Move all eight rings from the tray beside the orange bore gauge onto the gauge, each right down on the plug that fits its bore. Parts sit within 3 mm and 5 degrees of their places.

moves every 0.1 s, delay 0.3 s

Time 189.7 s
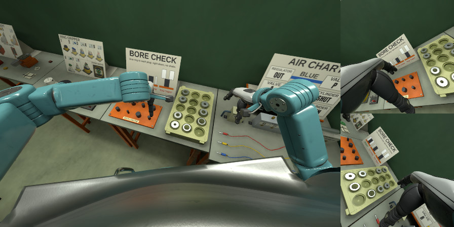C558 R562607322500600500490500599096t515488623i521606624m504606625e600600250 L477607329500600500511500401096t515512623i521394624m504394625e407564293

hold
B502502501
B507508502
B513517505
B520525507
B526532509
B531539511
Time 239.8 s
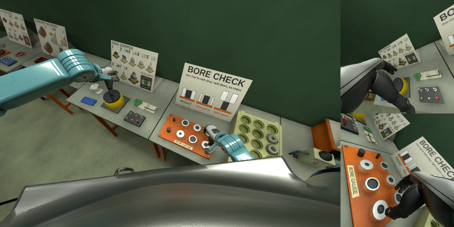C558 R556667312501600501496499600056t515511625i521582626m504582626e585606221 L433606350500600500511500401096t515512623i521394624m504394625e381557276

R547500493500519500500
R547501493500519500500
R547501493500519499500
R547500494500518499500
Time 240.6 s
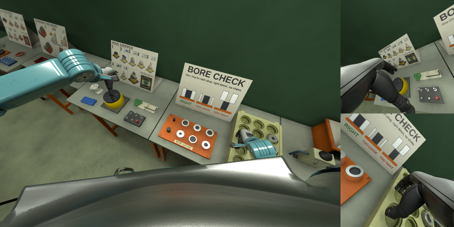C558 R596666307501600500548499587056t515511625i521582626m504582626e586603213 L433606350500600500511500401096t515512623i521394624m504394625e381557276

R547500494500519500500
R547500494500519499500
R548502494499519499500
R547505494500518500500
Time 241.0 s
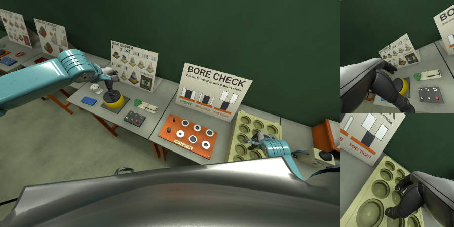C558 R615666304500600500571500571056t515511625i521582626m504582626e587603216 L433607350500600500511500401096t515512623i521394624m504394625e381557276

R543506494500517500500
R535505495500514500500
R523503497500509499500
R510501498500504499500
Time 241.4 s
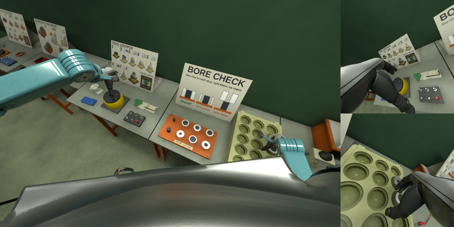C558 R635667301500600500587500549056t515511625i521582626m504582626e589605222 L433607350500600500511500401096t515512623i521394624m504394625e381557276

R502501499
hold
hold
R500505500
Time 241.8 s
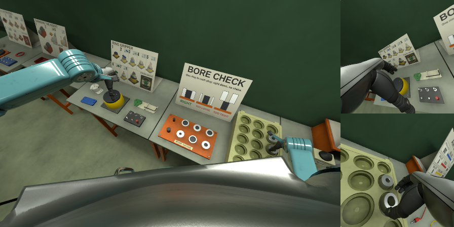C558 R643669300500600500592500539056t515511625i521582626m504582626e589605225 L433607350500600500511500401096t515512623i521394624m504394625e381557276

R500511500t500502500i500497500m501496500
R500513500t500505500i500495500m501494500
R500511501i500495500e501500503
R500508500t500504500i500495500m500494500
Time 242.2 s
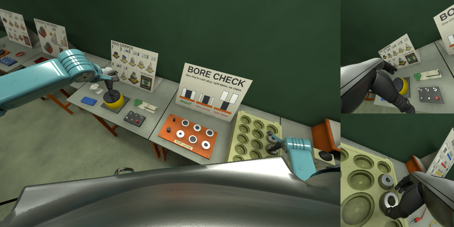C558 R643671300500600500592500539055t515511625i521581626m504582626e589605226 L433607350500600500511500401096t515512623i521394624m504394625e381557276

R500505500t500504500i500495500m500494500
R500503500t500499500i500494500m500499500
Rt500506499i500496499m500497499
Rt502522496i500487497m500492497
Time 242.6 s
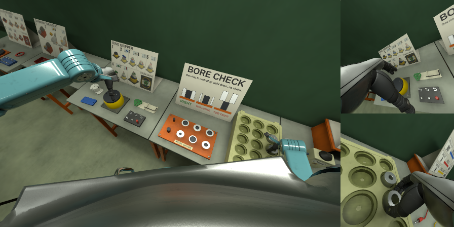C558 R644674300500600500592500539046t515515625i521575626m504576626e589606227 L433607350500600500511500401096t515512623i521394624m504394625e381557276

Rt503537490i499479494m500487496
Rt504540487i499475493m500485495
R500498500t504541486i499474492m500484495
R500494500
R501487500m501483495
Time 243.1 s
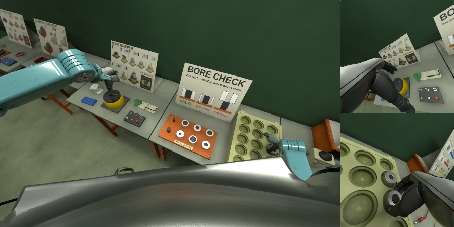C558 R643675300500600500592500539042t515517624i521573625m504575625e589606227 L433607350500600500511500401096t515512623i521394624m504394625e381557276

R501477500
R492472502500497500500
R477471506500493500500
R462479509500488500500
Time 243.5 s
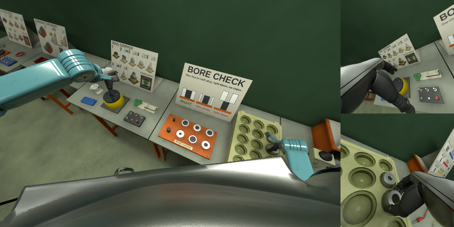C558 R643670300500600500592500539041t516518624i522573625m503575626e590605225 L433607350500600500511500401096t515512623i521394624m504394625e381557276

R452489511500485500500
R447497511500483500500e492500489
R445499512500482500500e493500491
R445499512500482500500e493501495
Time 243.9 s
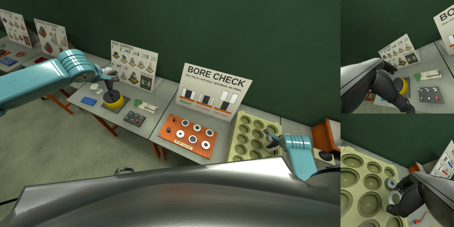C558 R630662303500600500585500553041t516518624i522573625m503575626e587604220 L433607350500600500511500401096t515512623i521394624m504394625e381557276

R446499512500482501500
R446499512500483501500t502539487
R446499512500483500500
R446499512500482500500
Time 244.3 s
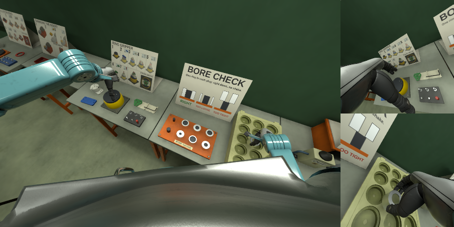C558 R607662308501600500568500573041t516518624i522573625m503575626e584605217 L433607350500600500511500401096t515512623i521394624m504394625e381557276

R446499512500482501500
R446499512500483501500
R446499512500483501500e495505512
R446498512500482500500e496506515
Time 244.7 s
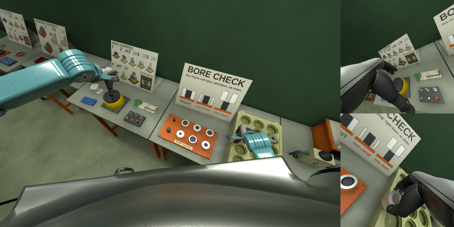C558 R584662313501600500548500588041t515517624i522573625m503575626e580607219 L433607350500600500511500401096t515512623i521394624m504394625e381557276

R446498512500482500500e494506517
R446499512500482501500
R446499512500483501500
R446499512500483501500
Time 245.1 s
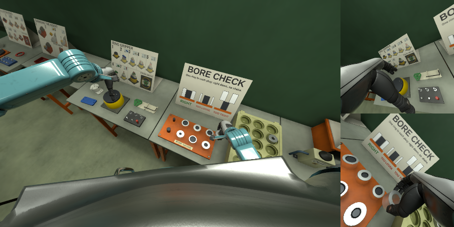C558 R561662318501600500524500597041t515517624i522573625m503575626e577609225 L433607350500600500511500401096t515512623i521394624m504394625e381557276

R445498512500482500500
R445499512500482500500e493504530
R446499511500482501500e496502534
R448501512500483501500e493501534
